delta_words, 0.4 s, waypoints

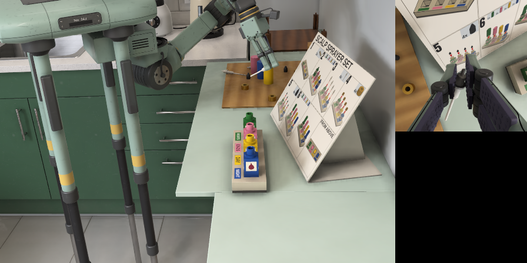R 192 495 1453, 37 89 -26, -44 -8 -90, 11. Base. Camera 1585, -3 44 90, 100 7 0

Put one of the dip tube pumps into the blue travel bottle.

R left 39 up 27 near 141 tipnear 14 ccw 2 tipright 16 close 11 B500500500
